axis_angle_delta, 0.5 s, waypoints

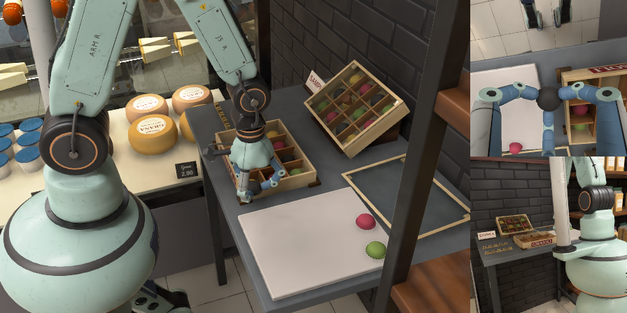R 304 -24 45, -1 -1 -100, 61 79 -1, 34, tips 0 -25 132, 22 12 132, -21 12 132. Base. Camera 106 -757 732, 17 77 -61, 96 -27 -7

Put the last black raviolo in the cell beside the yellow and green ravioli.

position: 1.2 11.0 -0.5; rotation: 0.11 -0.02 0.99 6.7; gripper: 1.9; thumb: 0.0 0.3 -0.2; index: -0.7 -0.3 -0.3; middle: 0.7 -0.4 -0.4
base: 0.0 0.0 0.0
